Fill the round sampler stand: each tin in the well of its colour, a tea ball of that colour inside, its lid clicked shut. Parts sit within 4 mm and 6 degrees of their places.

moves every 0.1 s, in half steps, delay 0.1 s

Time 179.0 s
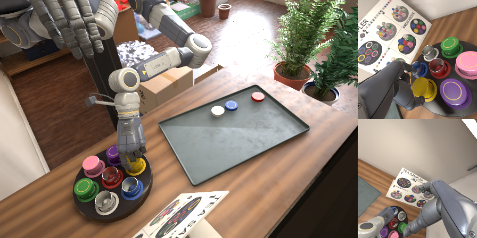C546 R459538343500600500548500413096t515488623i521606624m504606625r487607622l472604602e444552403 L456636343500600497495503600028t510483624i522424626m506455563r490457556l478458551e510596426

L499510502t512464489
L499510502t512465489i494537486
L497512503t513465489
L496514501t514464489i492538486
L496514501t516465489i488538485
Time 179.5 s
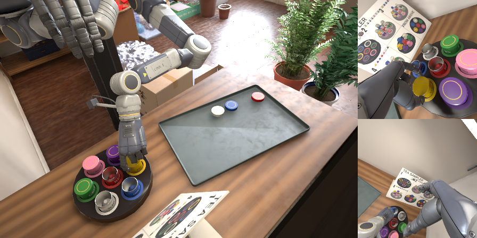C546 R459538344500600500549500413096t515488623i521606624m504606625r487607622l472604602e444552403 L456638343500600497494503600026t510482624i533426625m506455563r490457556l478458551e510597426

L494516502t517464489e499500498
Lt514463488i499537487
Lt508463488i504534489
Lt504463489
Lt501463489
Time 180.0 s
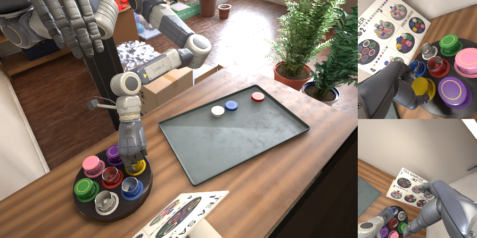C546 R459538344500600500549500413096t515488623i521606624m504606625r487607622l472604602e444552403 L456639342500600497495503600029t524484624i514425625m506455563r490457556l478458551e510597426

hold
L497506503t499464489
L497496503499498498500
L496492501499498496500t498464489
L496492501498500494500
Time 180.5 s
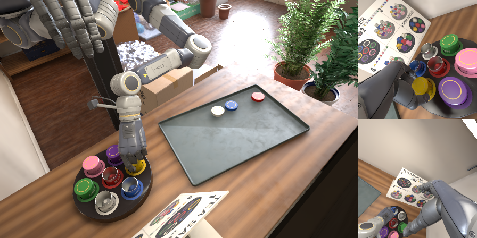C546 R459538343500600500548500413096t515488623i521606624m504606625r487607622l472604602e444552403 L456639343500600497495503600029t524483624i514425625m506455563r490457556l478458551e511597426

L499496502t498481497i503518497
L499502502498500499500t501500500i500500501
L499506502t500502500i500498500
Lt500503500i500498500
Lt500503499i500497499
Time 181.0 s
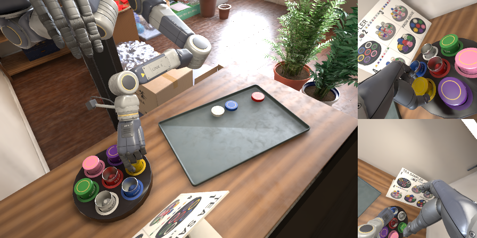C546 R459538343500600500548500413096t515488623i521606624m504606625r487607622l472604602e444552403 L456639343503600495495505600032t524485624i513422626m506455563r490457556l478458551e510597426

Lt498507500i501493500m500501503r500501502l500501501
L498496501502500501500t495505500i501494500m500501507r500504503l501503503
L500494500504500505500t493502500i501497500m500502508r500501505l501502505
L506484505504498505500t494499500m500501507r500501503l500501503
L512468513501496502500t496499500m500500505r500499505l500500502
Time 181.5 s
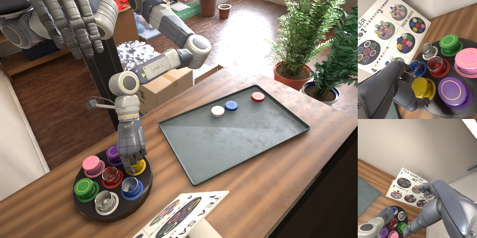C546 R459538343500600500548500413096t515488623i521606624m504606625r487607622l472604602e444552403 L456639342501600497495503600040t520491624i514416625m506457569r490460559l479461554e510597426

L531464528500494500500r500501505l500500502
L557476550500488500500m500499502r500501505e543498546
L574488566500484500500t499501500i500498500r500500502e551504564
L578494571502482499500m500500501r500500501l500500502e547512574
L579498570502482499500e538516578
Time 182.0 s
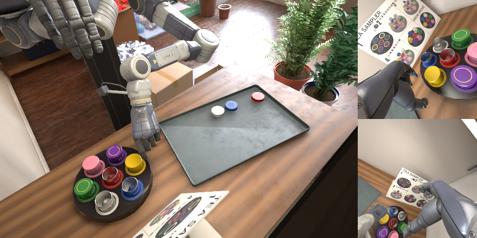C546 R459538343500600500549500413096t515488623i521606624m504606625r487607622l472604602e444552403 L468632352500600497486503599039t516490624i514416625m506456574r490460565l478461557e519596435

L579500570502482499500i501500500e535514583
L578500571502484499500t500501500l501500501e530512587
L578500571502484499500l501500501e524512589
L579500568502482499500e517510591
L579500568502482499500e510506591
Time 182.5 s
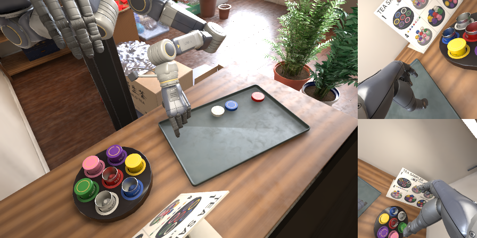C546 R459538343500600500549500413096t515488623i521606624m504606625r487607622l472604602e444552403 L491632372501600498469502595041t515492624i515415625m506456574r490460566l479461559e529600459

L577498569500482500500e505504593
L577498569500482500500e498502592
L577502569502484499500e492502590
L577508569502484499500e484502586
L574518566502484499500e477504582
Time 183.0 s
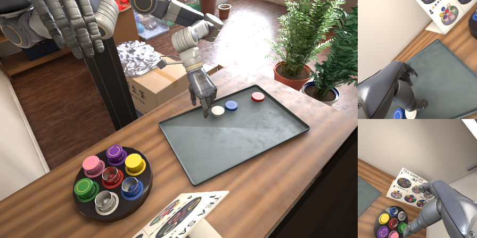C546 R459538343500600500549500413096t515488623i521606624m504606625r487607622l472604602e444552403 L514632390501600498454502589041t515492624i515415625m506456574r490460566l479461559e529602486

L568530561502484499500e470508574
L554540547500488500500e469512555
L529542527499494498500
L510532512501496498500
L501514504
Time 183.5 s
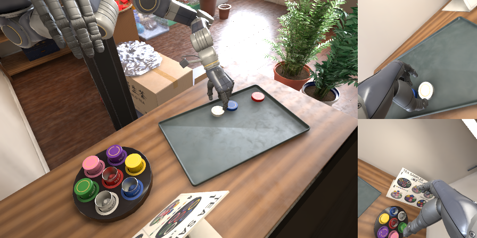C546 R459538344500600500549500413096t515488623i521606624m504606625r487607622l472604602e444552402 L530641404501600498443502582041t515492624i515415625m506456574r490460566l479461559e521605504

L498502501500500500500
hold
hold
L498510501
L498522499
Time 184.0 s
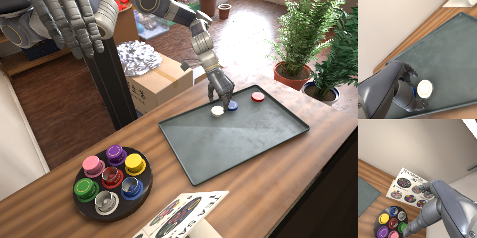C546 R459538343500600500548500413096t515488623i521606624m504606625r487607622l472604602e444552402 L531643404501600499443502582041t515492624i515415625m506456574r490460566l479461559e521606505

L498526499499502498500
L498524501t500496500i500505500
L498518501t500495500i500506500
L498512501t500495500
Lt500496500i500505500
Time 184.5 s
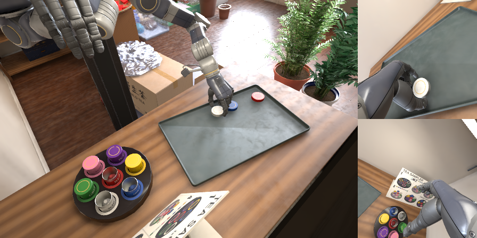C546 R459538343500600500548500413096t515488623i521606624m504606625r487607622l472604602e444552402 L531650404502600498444502582037t515489624i515419625m506456574r490460566l479461559e518608505

Lt500496500i500505500
hold
Lt500498500i500502500
Lt500491499i500508499m500500498r500500498l500500499
L498494501t501484498i501515498m500500497r500500497l500500497
L495474497t501483498i502517497m500500497l501500497
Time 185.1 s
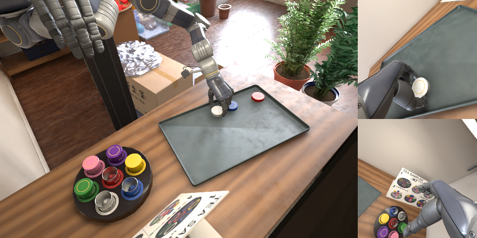C546 R459538343500600500548500413096t515488623i521606624m504606625r487607622l472604602e444552402 L531650404502600498443502582031t515486624i515423625m506456573r490460565l479461559e518609505

L489450493t501481498i502518497m500500497r500500497e523480487
L475432478500504500500t501481497m500500497r500500497l501499498e536474468
L457426461500508500500m500500497l500500498e544474445
L442440444500512500500t501482497m500500497r500500497l500500498e542480425
L432460433500514500500i502519496m500500497r500500497l500500498e534486412
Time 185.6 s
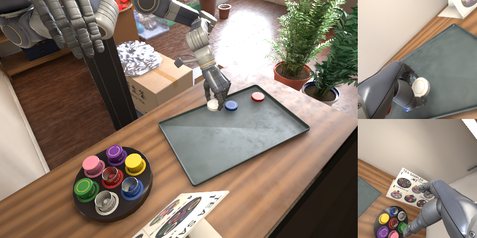C546 R459538344500600500549500413096t515488623i521606624m504606625r487607622l472604602e444552402 L524635398502600498447503585030t515484624i515424625m506456569r490460561l479460555e525604498

L426478426500514500500e526490405
L424490427500514500500m500500497r500499498l500499498e514494402
L424496427498516501500e504494403
L424496427498516501500e499492404
L423498425500514500500m500499498r499499499l500499499e492492402
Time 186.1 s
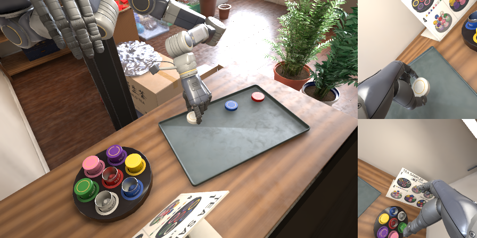C546 R459538343500600500548500413096t515488623i521606624m504606625r487607622l472604602e444552403 L504631377501600498460502592030t515485624i515424625m506456565r490459558l479460552e530601472

L423498425499514498500e484490405
L423498425498516499500e477488411
L424498427498516501500r500499499l500499499e472488414
L424500427498514501500e467486416
L424498427498514501500e461484420
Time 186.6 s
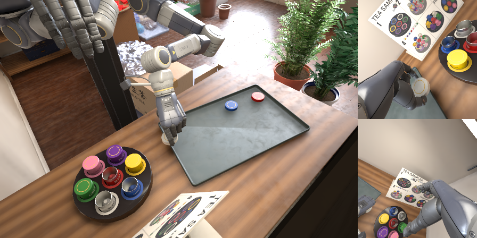C546 R459538343500600500548500413096t515488623i521606624m504606625r487607622l472604602e444552403 L483631357501600498473502596030t515485624i515424625m506455563r490458557l478458551e525597446

L424498427498514501500e454482422
L424498427498516501500e449482426
L424498427498516501500e443480429
L426498426498514501500e438478433
L426500426498514501500e433478437
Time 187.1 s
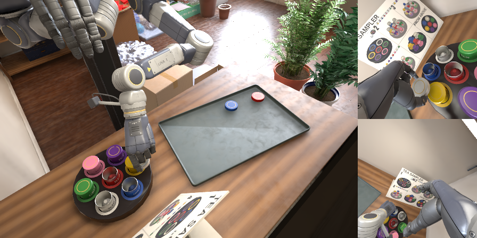C546 R459538343500600500548500413096t515488623i521606624m504606625r487607622l472604602e444552403 L462631336500600498487502599030t515485624i515424625m506455563r490458556l478458551e511592424

L426500426498516499500
L428502428498514499500
L434506432498512501500
L450510450498510501500
L467512468498508501500
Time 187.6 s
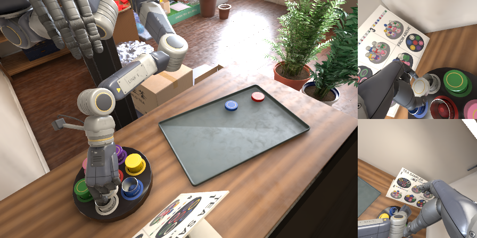C546 R459538343500600500548500413096t515488623i521606624m504606625r487607622l472604602e444552403 L442632316500600498501502600030t515485624i515424625m506455563r490458556l478458551e490586409

L485510484
hold
hold
L503498503
hold
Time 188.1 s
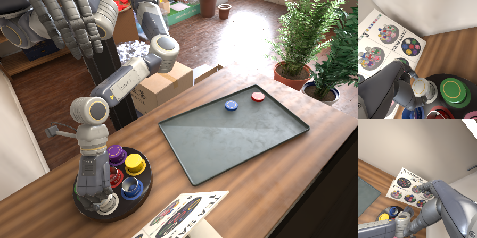C546 R459538343500600500549500413096t515488623i521606624m504606625r487607622l472604602e444552403 L439634313500600497503503600030t515485624i515424625m506455563r490458556l478458551e483586407

hold
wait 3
L501502504t501473494i504527493r500499500
L504506505t502465490i505535489
L502508506t502464489i504536488
L499508504t503464489
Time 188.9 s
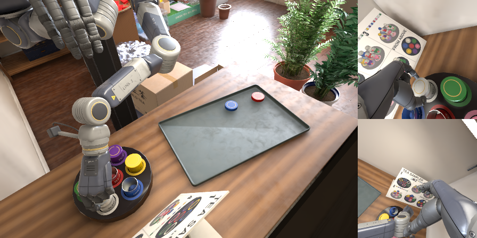C546 R459538343500600500548500413096t515488623i521606624m504606625r487607622l472604602e444552403 L439635313500600497503503600029t514484624i518424626m506455563r490457556l478458551e484586407

L499508502t505464489
L499508502499500498500
L499510502
L501510502
L501508502
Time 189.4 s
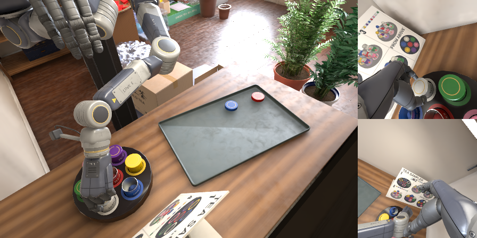C546 R459538343500600500548500413096t515488623i521606624m504606625r487607622l472604602e444552403 L439638313500600497503503600029t515484624i513424625m506455563r490457556l478458551e484587407

L501512502
L501514502e498500501
L501518504t502463489
L501518504
hold
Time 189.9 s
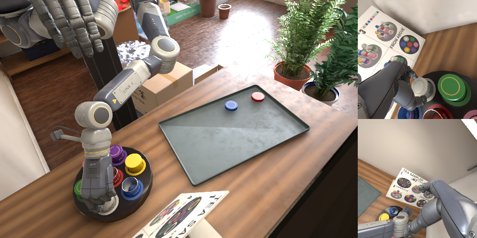C546 R459538344500600500549500413096t515488623i521606624m504606625r487607622l472604602e444552403 L439639313500600496503504600029t515484624i514424625m506455563r490457556l478458551e483587407

hold
L501508504t500481496i503519496
L501502504t501500500i500501500
Lt500502500i500499500
L501502504t500503500i500498500
Lt500503500i500497500
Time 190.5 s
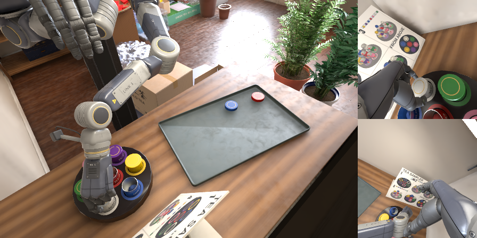C546 R459538343500600500548500413096t515488623i521606624m504606625r487607622l472604602e444552403 L439639313501600497503503600032t515486624i513422625m506455563r490457556l478458551e484587407

Lt500507500i500493500m500501503r500501502l500501501
L501496502t500505500i501493500m500500506r500500504l501503503
L501488502t500502500i501497500m500500506r500501504l500502504
L504470507t500499500m500500506r500503504l501502506
L513454517500496500500i501502500m500500505r500503504
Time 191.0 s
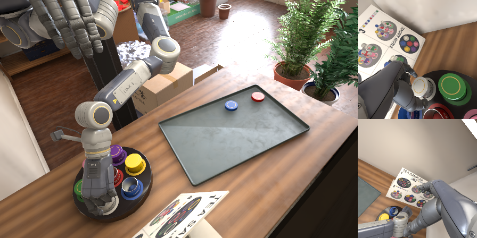C546 R459538343500600500549500413096t515488623i521606624m504606625r487607622l472604602e444552403 L440638314501600497503503600041t515492624i514415625m506456568r490458560l478460553e484587407

L539460539500488500500t500499500m500501505r500501505l501500504e553494517
L565474562500482500500t500501500i501499500l500500502e577506533
L579488575501480502500i500498500r500500502l500500502e583518546
L580498578502478501500r500500501e577522554
L580500578502478499500e569520557
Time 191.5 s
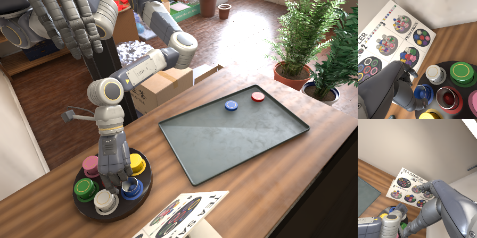C546 R459538343500600500549500413096t515488623i521606624m504606625r487607622l472604602e444552403 L452630325500600497491503600040t515491624i515416625m506457574r490460565l479461559e500588414

L577500577502480499500e562522561
L577502577502478499500e557522564
L579502576502478499500e551520566
L579502576502478499500e546518570
L579500576502478499500e540516571
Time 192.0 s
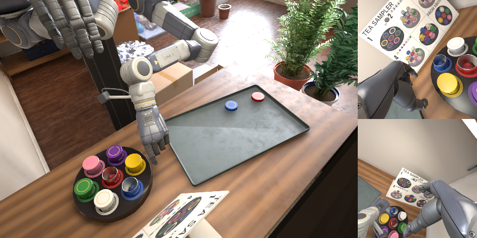C546 R459538343500600500549500413096t515488623i521606624m504606625r487607622l472604602e444552403 L475630346501600497471503595041t515491624i515415625m506457574r490460566l479461560e518594432

L577500577502478499500e538516576
L577500577502478499500e532516580
L577500577502478501500e527514582
L579500575502480501500e521512584
L577502575502480499500e515512585
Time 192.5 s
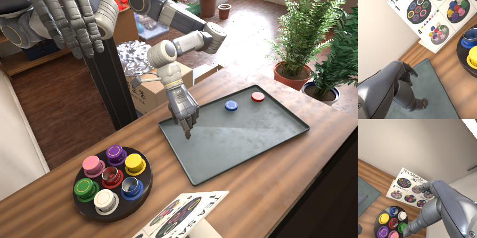C546 R459538343500600500549500413096t515488623i521606624m504606625r487607622l472604602e444552403 L497630367501600497451503587041t515491624i515415625m506457574r490460566l479461560e528598454

L577500575502478499500e511508586
L577498575502478499500e504506584
L577498575502478499500e498506584
L577500575502478499500e493506581
L577500575502478499500e488504579
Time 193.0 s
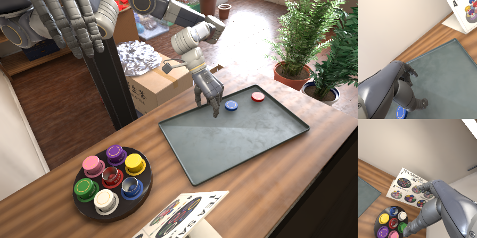C546 R459538343500600500549500413096t515488623i521606624m504606625r487607622l472604602e444552403 L520630387501600498434502575041t515491624i515415625m506457574r490460566l479461560e530601479

L577502575502480499500e483502576
L574508572500480500500e478504571
L565528564500480500500e471512563
L556548554502484499500
L533554534501490498500
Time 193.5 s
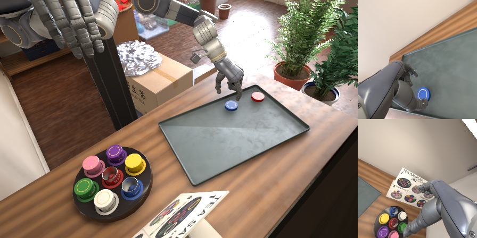C546 R459538344500600500549500413096t515488623i521606624m504606625r487607622l472604602e444552402 L541633407501600499421501561041t515491624i515415625m506457574r490460566l479461560e525603500

L510548514499496498500
L501526504
hold
hold
hold
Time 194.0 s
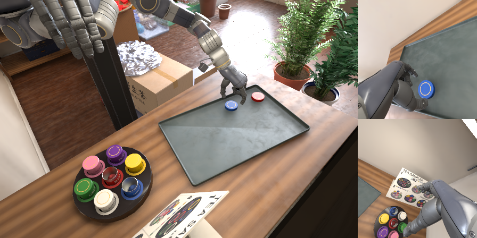C546 R459538343500600500548500413096t515488623i521606624m504606625r487607622l472604602e444552402 L546643411502600499418502557041t515491624i515415625m506457574r490460566l479461560e519608505

hold
hold
L496498499
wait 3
L496510499
L496522499
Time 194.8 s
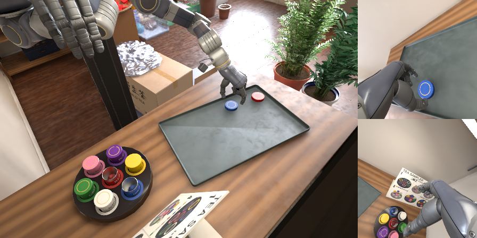C546 R459538343500600500548500413096t515488623i521606624m504606625r487607622l472604602e444552402 L546643411502600499418502557041t515491624i515415625m506457574r490460566l479461560e519608505

L496526501e492508502
L496526501t500495500i500505500e492506502
L498520501i500506500e494506500
L498512501t500495500e496506499
Lt500496500i500505500e500502500
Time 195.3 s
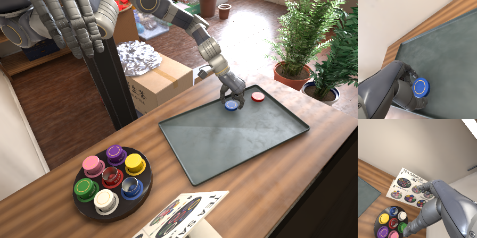C546 R459538343500600500548500413096t515488623i521606624m504606625r487607622l472604602e444552402 L546650411501600499418502557035t515488624i515419625m506457574r490460566l479461560e517610505

L498498501499500498500t500497500i500505500
Lt500497500i500505500
Li500503500
Lt501490499i501509499m500500498r500500498l500500498
L496496499t501483498i502515498m500500497r500500497l501500497
L495474497t501483497i502516497m500500497
